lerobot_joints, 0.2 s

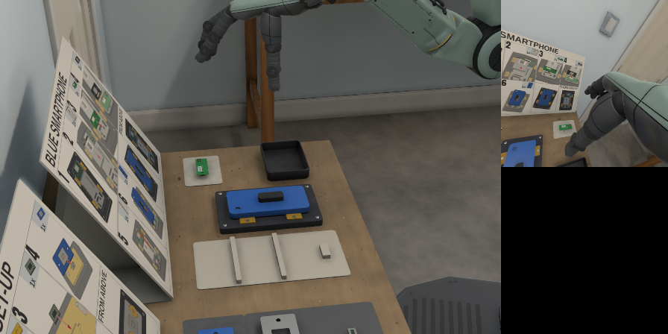R joints -31 -1 132 -24 -85 40, 526 189 226, 26 17 -95, 95 -23 22, 115, tips 19 -13 148, 27 125 149, 5 126 150, -16 126 145. Torso joints 713. Base. Camera 267 1304 756, 18 -82 -54, -98 -20 -2
{"j1.pos": -31.1, "j2.pos": -1.5, "j3.pos": 132.2, "j4.pos": -24.1, "j5.pos": -84.8, "j6.pos": 40.0, "grip.pos": 100, "thumb_x.pos": 19.3, "thumb_y.pos": -12.8, "thumb_z.pos": 147.6, "index_x.pos": 27.3, "index_y.pos": 125.1, "index_z.pos": 149.1, "middle_x.pos": 5.1, "middle_y.pos": 125.7, "middle_z.pos": 149.9, "ring_x.pos": -16.3, "ring_y.pos": 126.1, "ring_z.pos": 145.5, "t1.pos": 713.4, "forward.pos": 0.0, "left.pos": 0.0, "turn_left.pos": 0.0}

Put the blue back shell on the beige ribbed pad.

{"j1.pos": -31.1, "j2.pos": -1.5, "j3.pos": 132.2, "j4.pos": -24.1, "j5.pos": -84.8, "j6.pos": 40.0, "grip.pos": 100, "thumb_x.pos": 19.3, "thumb_y.pos": -12.8, "thumb_z.pos": 147.6, "index_x.pos": 27.3, "index_y.pos": 125.1, "index_z.pos": 149.1, "middle_x.pos": 5.1, "middle_y.pos": 123.7, "middle_z.pos": 149.9, "ring_x.pos": -16.3, "ring_y.pos": 126.1, "ring_z.pos": 145.5, "t1.pos": 713.4, "forward.pos": 0.0, "left.pos": 0.0, "turn_left.pos": 0.0}
